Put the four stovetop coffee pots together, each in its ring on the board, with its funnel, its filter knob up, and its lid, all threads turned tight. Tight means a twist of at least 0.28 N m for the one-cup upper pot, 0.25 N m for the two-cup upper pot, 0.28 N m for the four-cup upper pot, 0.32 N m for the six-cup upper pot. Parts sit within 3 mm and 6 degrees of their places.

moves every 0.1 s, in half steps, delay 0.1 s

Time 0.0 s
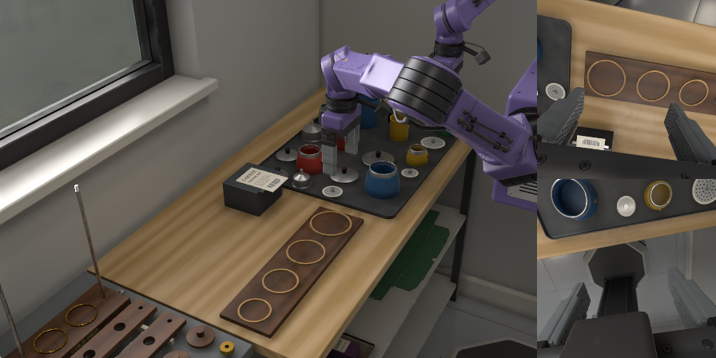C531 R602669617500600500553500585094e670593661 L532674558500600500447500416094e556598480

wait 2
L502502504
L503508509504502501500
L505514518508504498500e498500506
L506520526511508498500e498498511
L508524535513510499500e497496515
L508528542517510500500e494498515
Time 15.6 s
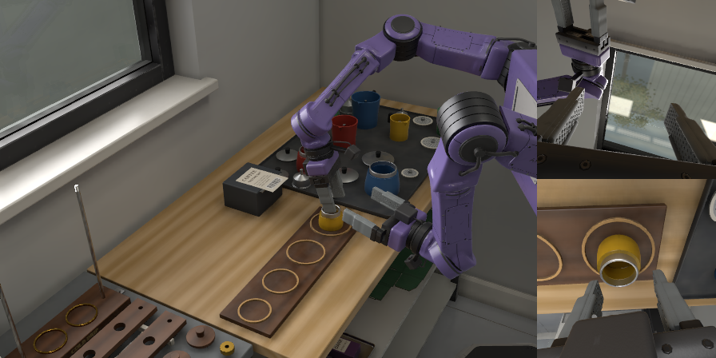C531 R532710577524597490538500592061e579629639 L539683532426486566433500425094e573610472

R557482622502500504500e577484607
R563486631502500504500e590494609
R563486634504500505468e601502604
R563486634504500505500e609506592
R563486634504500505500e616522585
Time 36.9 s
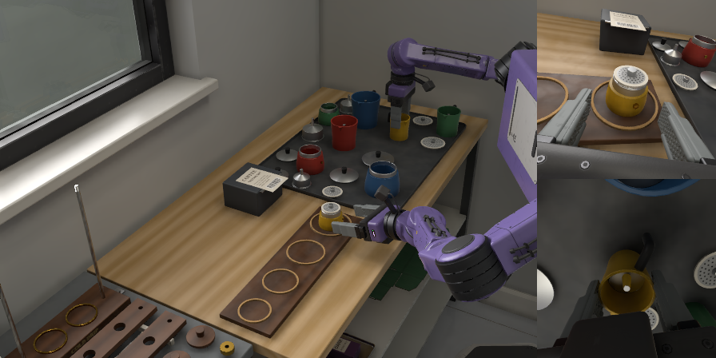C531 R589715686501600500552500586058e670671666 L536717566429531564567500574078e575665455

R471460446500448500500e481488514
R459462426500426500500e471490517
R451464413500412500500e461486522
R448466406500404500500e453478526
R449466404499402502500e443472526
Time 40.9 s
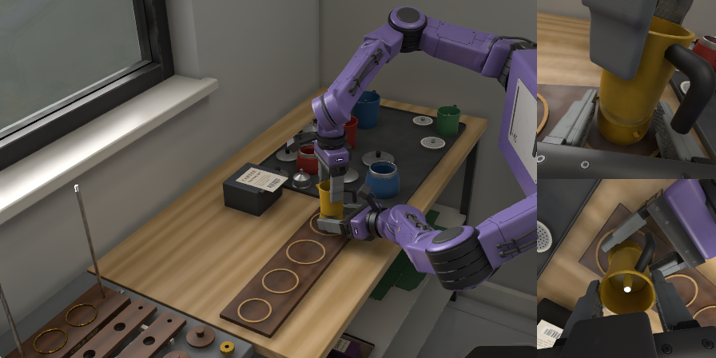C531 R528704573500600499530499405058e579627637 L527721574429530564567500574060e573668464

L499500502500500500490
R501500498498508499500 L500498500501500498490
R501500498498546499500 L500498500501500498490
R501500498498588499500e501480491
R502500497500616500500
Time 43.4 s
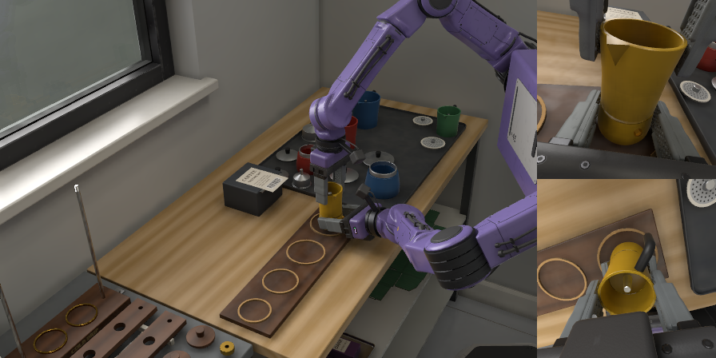C531 R528706573500600499579501561058e586596600 L527722575430531564567500574060e572668465

R502500501503626499500e514494444
R502500501503626499500
R502500501500626500500
R502500501500626500500e511500464
R503500499500620500500
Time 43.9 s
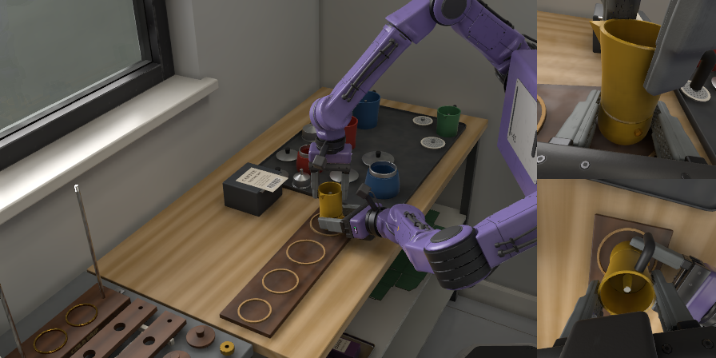C531 R528706573500600500596500473058e589595590 L527722575430531564567500574060e572667465

R503500499500582500500
R503500499500538500517
hold
hold
R500500500
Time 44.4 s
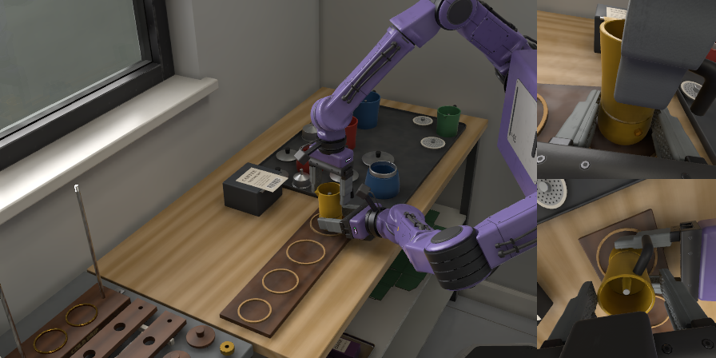C531 R528706573500600500574500433075e590596585 L527722575429531564567500574060e572668465

R500496500
R500470500
R500446500500492500500
R501452498500454500500
R503476499500410500500e495488545
R500496500498382499500e483498559
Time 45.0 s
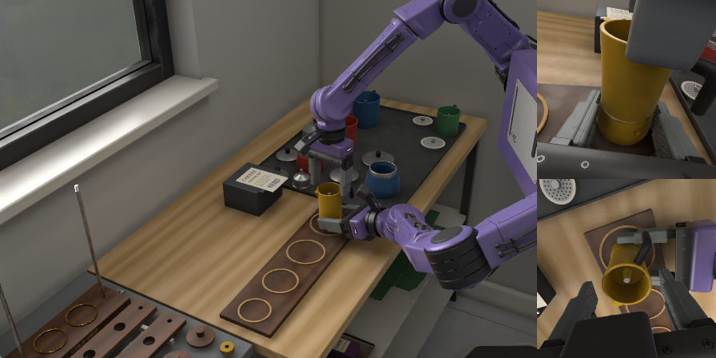C531 R528699573500600500585500447075e592592589 L527722575429531564567500574060e572668465

R499502502498374499500
R500500500500372500500
R501498498500372500500e485510557
R501498498500372500500
R500500500500372500500
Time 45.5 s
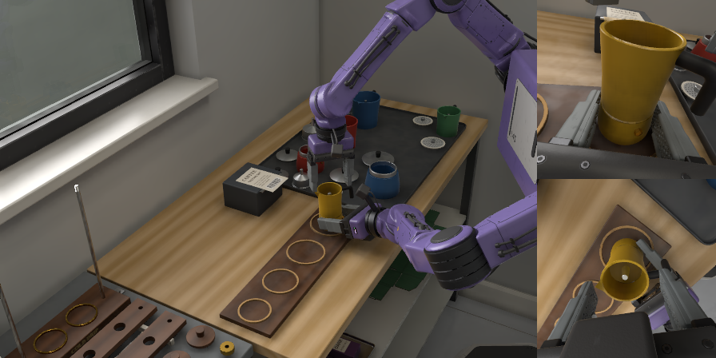C531 R528699573500600500594500535075e589592600 L527722575429531564567500574060e572668465

R500500500500372500500e482520558
R502500501500372500500
R500500500500372500500
R500500500500372500500e485530553
R501500498500372500500
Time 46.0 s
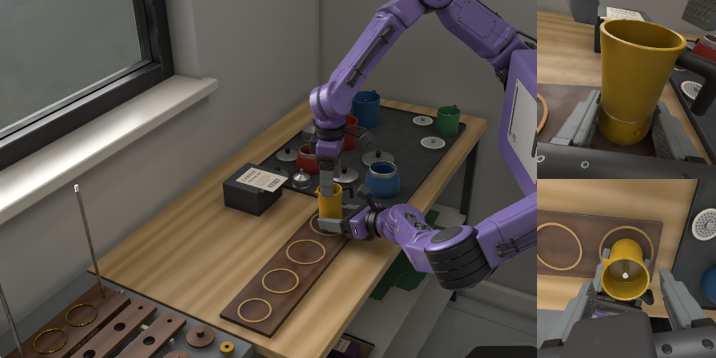C531 R528699574500600500517500599075e586597613 L527722575429531564567500574060e572668465

R500500500500372500500
R502500501500372500500e487536547
R502500501500372500500
R503500499500374500500e488542543
R500500500500374500500
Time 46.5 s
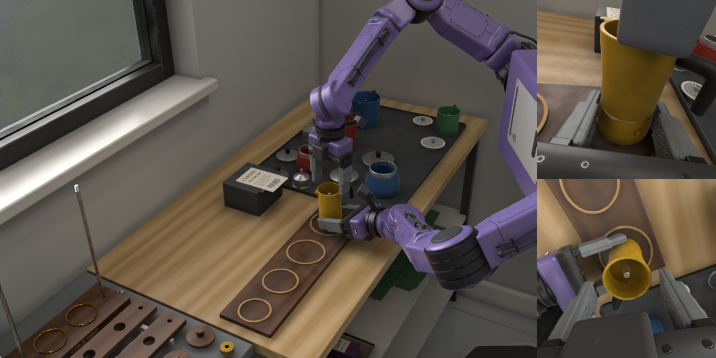C531 R528699574500600500417500556075e582607626 L527722575429531564567500574060e572667465

R500500500500372500500
R500500500500372500500e493540532
R501500498500372500500
R501500498500372500500
R500500500500372500500e496540524
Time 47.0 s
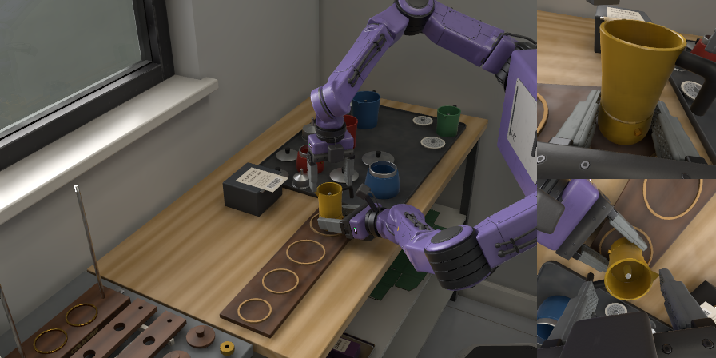C531 R528699574500600500406500467075e580615632 L527722575429531564567500574060e572667465

R500500500499380502500
R500500500499418502500
R500498500500462500500
hold
R501500498
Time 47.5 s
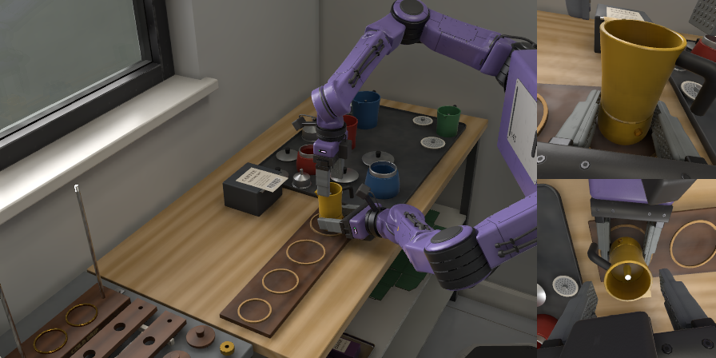C531 R528699574500600500456500410075e580621636 L527722575429531563567500574060e572668464

hold
hold
hold
R503498499
L502498501
hold
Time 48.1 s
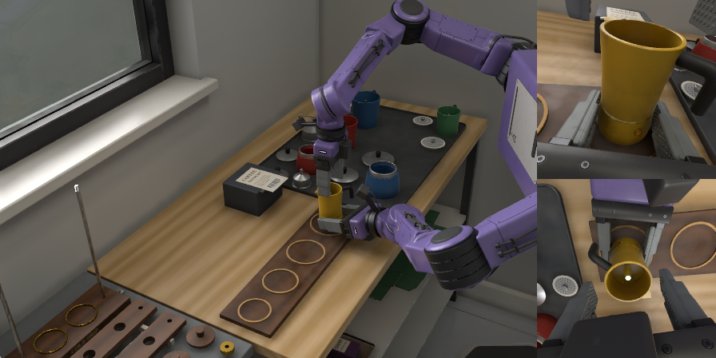C531 R528699573500600500456500410075e580621636 L527722575429531564567500574060e572668465

hold
hold
R500524500
R497546501
R497546501
R497526501
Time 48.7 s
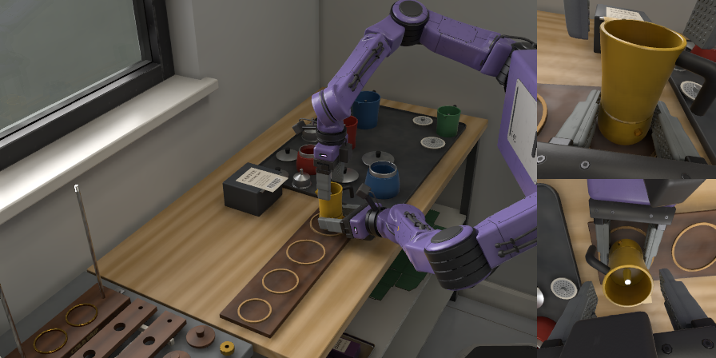C531 R528704573500600500456500410075e578624635 L527722575429531564567500574060e572668465

hold
R503502499499500502460
R501500498500500500460
R500500500500500500460
R500500500500500500490e501506506
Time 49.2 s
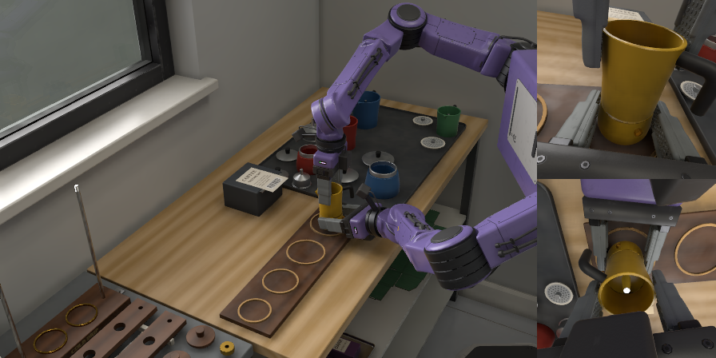C531 R528706573500600500456500410059e578624635 L527722575429531564567500574060e572668465

R500500500500506500490
R500500500500542500490
R500500500500584500500
R501500498500612500500e501472484
R501500498500618500500 L501498498502500501500
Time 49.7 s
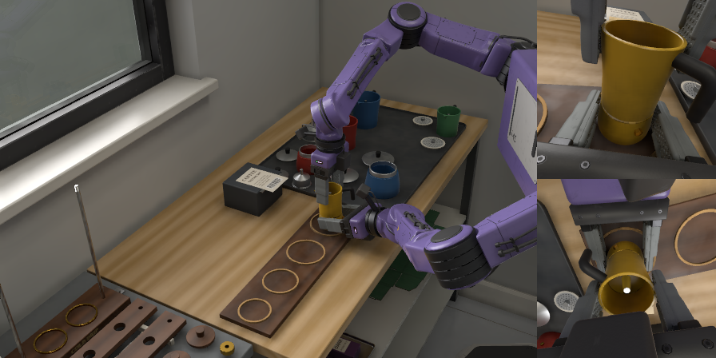C531 R528706574500600500436500424059e578622634 L527722575429531563567500574060e572667465

R500500500499620502500
R500500500499620502500e505464479
R500500500499620502500
R500500500502620501500
R500498500502620501500e506466470
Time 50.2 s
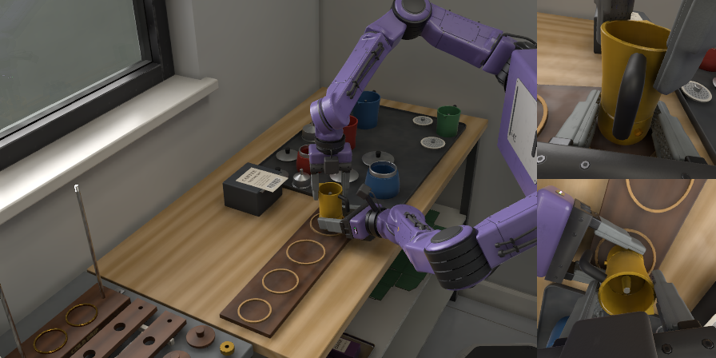C531 R528706573501600500402501519059e579613627 L527722575429531564567501574060e572668465

R502498501502620501500
R502500501500620500500
R502500501500620500500 L500498500
R500500500500620500500e510468461
R501500498500620500500
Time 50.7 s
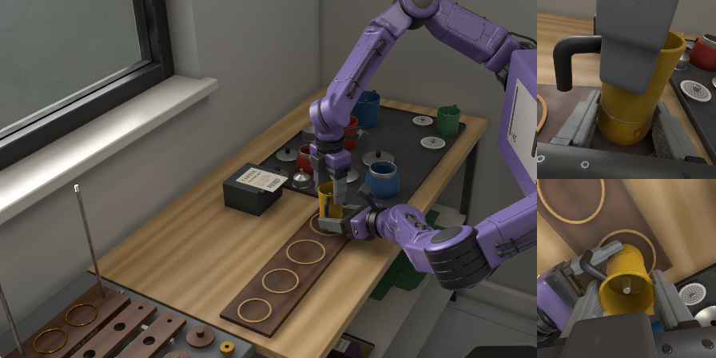C531 R528706574501600500452500588059e581606620 L527722575429531564567501574060e572668465

R501500498499620502500
R501500498499620502500e512472457
R501500498499620502500
R501500498499616502500
R499498497499602502500
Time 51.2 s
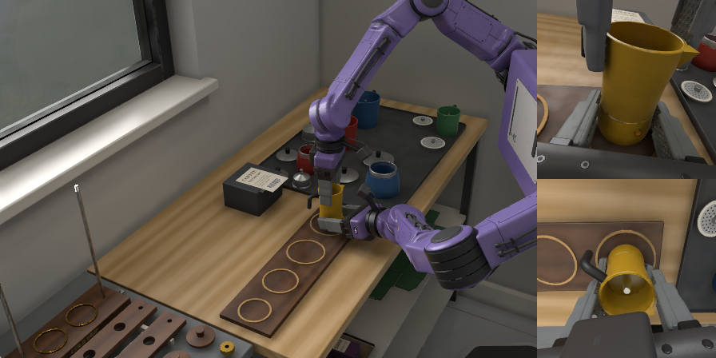C531 R528706574501600501546499589059e583600610 L527722575429531563567501574060e572668465

R499498497499586502500e509488470
R498498499498576503500
R498500499498572503500
R498500499499570504500
R498500499501566503500
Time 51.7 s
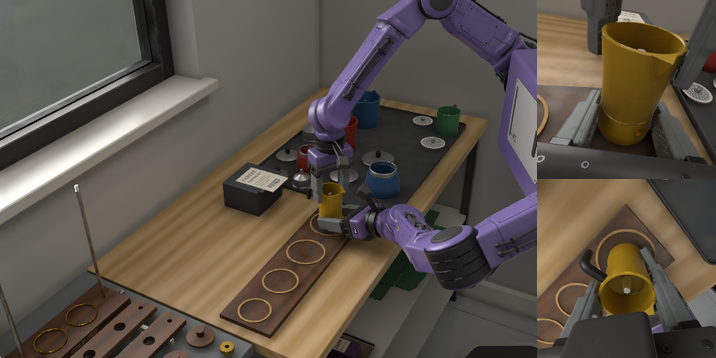C531 R528706574501600500593499537059e585597601 L527721575429531563567501574060e572668465

R498498499501546503500
hold
hold
hold
R497500501501514503500
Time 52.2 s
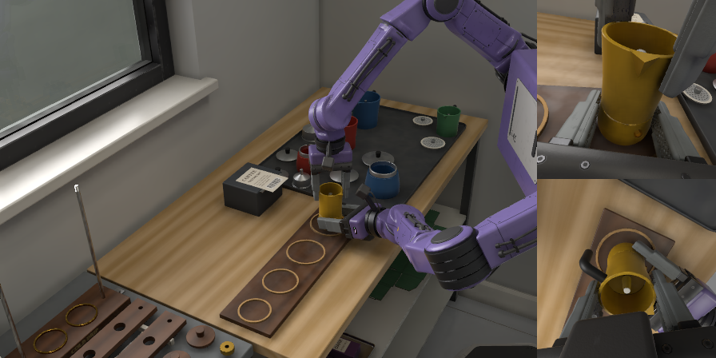C531 R528706573501600500600499505059e586596597 L527721575429531564567500574060e572668465

R497500501501530503500
R497500501501550503500
R498498499501562503500
R500498500501568503500e510496475
R500498500501570503500
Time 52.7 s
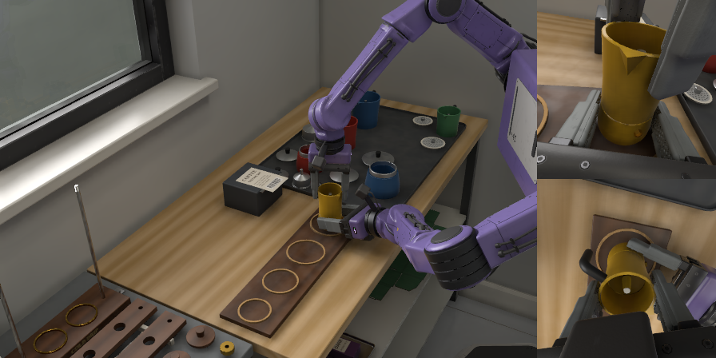C531 R528706573501600499596499472059e588596592 L527721575429531564567500575060e573668465

R499500502501572503500
R497500501502568501500
R497500501502546501500
hold
hold
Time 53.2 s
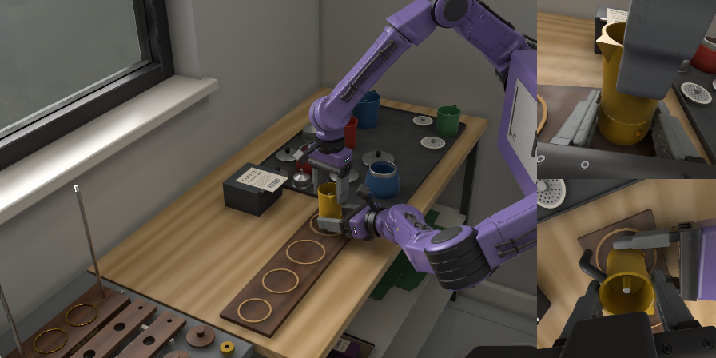C531 R528706573501600499572499431059e589596588 L527721575429531564567499575060e572668465

hold
R499498502502506501500
R500498500502512501500
hold
R500500500502504501516
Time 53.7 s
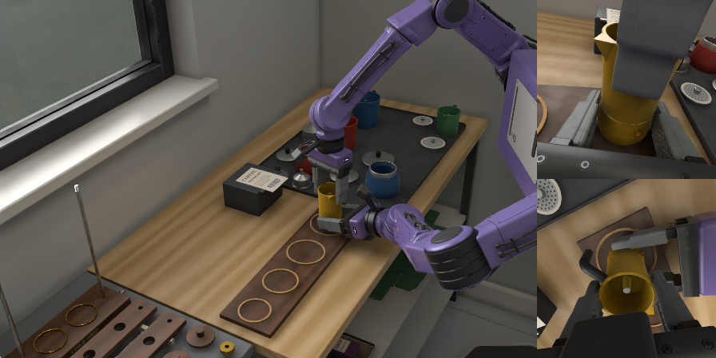C531 R528706573501600499568499427059e589596587 L527721575429531564567499574060e572668465

hold
hold
R500500500502498501500
R500494500
R502470501
